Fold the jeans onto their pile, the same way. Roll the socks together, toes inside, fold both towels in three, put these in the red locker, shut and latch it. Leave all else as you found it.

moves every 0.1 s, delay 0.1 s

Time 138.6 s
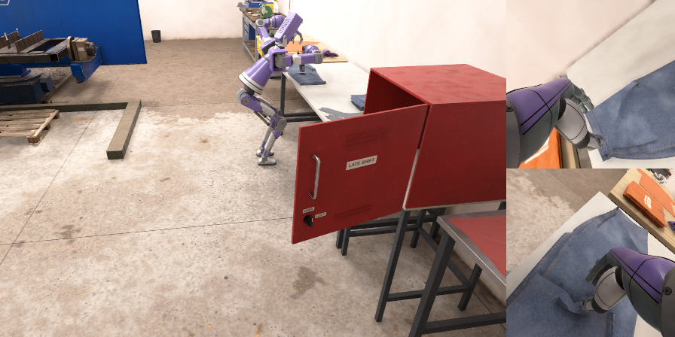C530 R617720999504598480484520597032t515524624i521570625m504570625r487571622e638674999 L608669999490599499402489485052t514487624i521420626m504420625r487420622e517628999

R500500511513500502500t500499500i500501500r500501500
R499499511509500501500t500499500
R499497511506500501500t500499500i500501500m500501500
R500497511504500501500t500499500
R501494510503500501500t500497500i500503500m500503500r500503500
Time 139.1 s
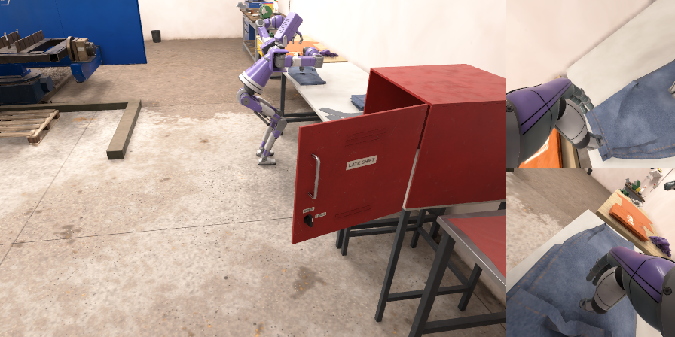C530 R617720999501600498484502599034t515522624i521572625m504572625r487572622e638678999 L608669999489599499402489485052t514487624i521420626m504420625r487420622e517628999

R506481506500500500500t500497500
R511467500498500499500
R513460497497500499500t500496500i500503500m500503500r500503500e499472503
R513460496497500500500t500497500
R515463491497500500500t500496500i500503500m500503500r500503500
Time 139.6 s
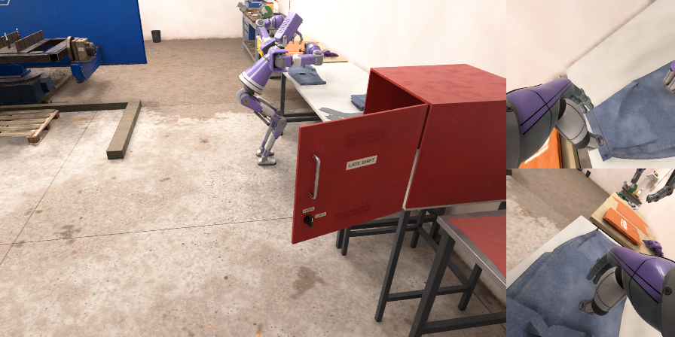C530 R621706999501600496484504599043t515518624i521576625m504576625r487576622e637669999 L608669999489599499402489485052t514487624i521420626m504420625r487420622e517628999

R518466485t500498500m500502500
R519469482498500499500t500498500i500502500m500502500r500502500
R519469481t500498500i500502500m500502500r500502500
R519469482498500500500t500498500i500502500m500502500r500502500
R518471483
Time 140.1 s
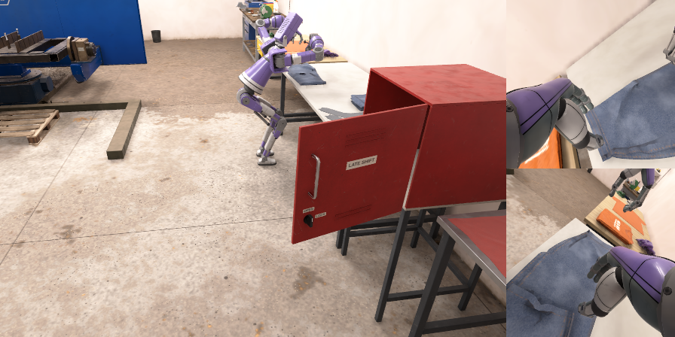C530 R631688999502600493484507598050t515515624i521579625m504579625r487580622e637661999 L608669999489599499402489485052t514487624i521420626m504420625r487420622e517628999

R511481489e498487494 Le500501500
Re499493498
hold
R500501500
hold
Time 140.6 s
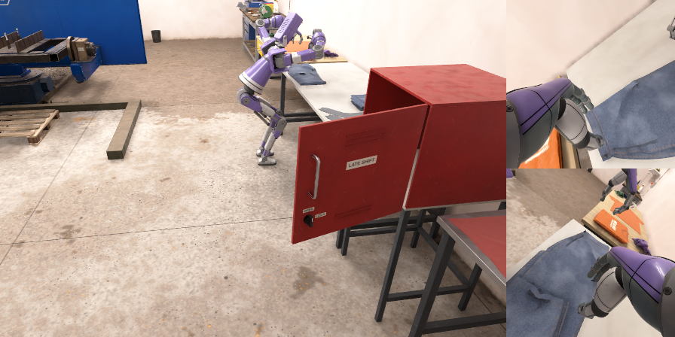C530 R634681999502600492484508598051t515514624i521580625m504580625r487580622e637658999 L608669999490599499402489485052t514487624i521420626m504420625r487420622e517628999

hold
R501497487500501500500t500499500i500501500m500501500r500501500
R503494472501502500500t500498500i500502500m500502500r500502500
R504491457502502500500
R504490449502503500500t500498500i500502500m500502500r500502500
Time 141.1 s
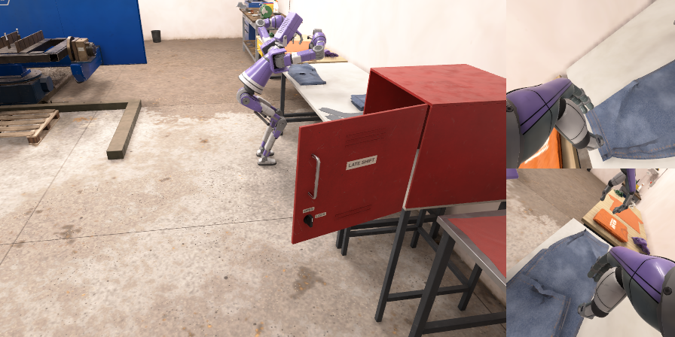C530 R635680999502600493485507599054t515513624i521581625m504581625r487582622e637659999 L608669999489599498402489485052t514487624i521420626m504420625r487420622e517628999

R504490446502503501500t500498500i500502500r500502500e494503448
R504491444502503501500t501498500i500502500m500502500r500502500e489503448
R503491444502503501500t501498500i500502500m500502500r500502500e486506450
R503493446502502501500t500498500i500502500m500502500r500502500e484508454
R503495444502502501500t500498500i500502500m500502500e480509454
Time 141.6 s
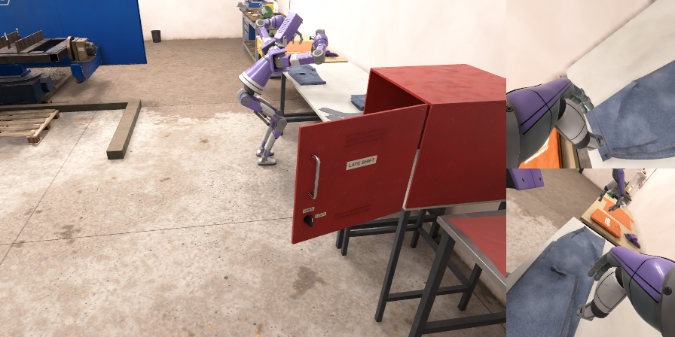C530 R637675999501600498491502600059t515510624i521584625m504584625r487585622e631663984 L608669999490599498402490485052t514487624i521420626m504420625r487420622e517628999

R503497444502503501500t500498500i500502500m500502500r500502500e477510456
R503498444502504500500t500497500i500502500m500502500r500502500e472510455
R503500444502505500500i500502500m500502500r500502500e469509458
R503500445503505500500t500497500i500503500m500503500r500503500e466509461
R503499444503505500500e463509463
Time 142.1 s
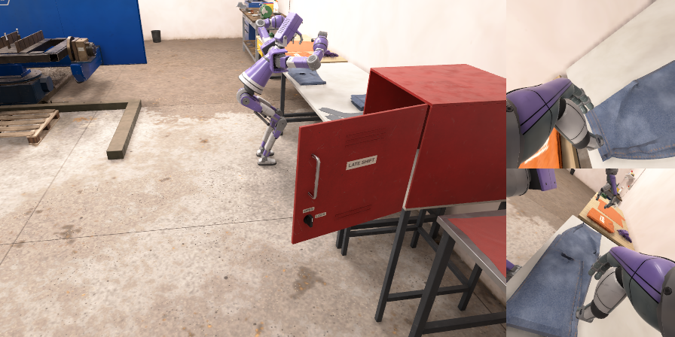C530 R638674999501600503498497600066t515507624i521587625m504587625r487587622e615668960 L608669999490599498402489485052t514487624i521420626m504420625r487420622e517628999

R502499444503505500500t500497500i500503500m500503500r500503500e461507467
R502500443503506500500
R502500445503505500500t500497500i500503500m500503500r500503500
R502500445503505500500
R502500445503505500500t500497500i500503500m500503500r500503500
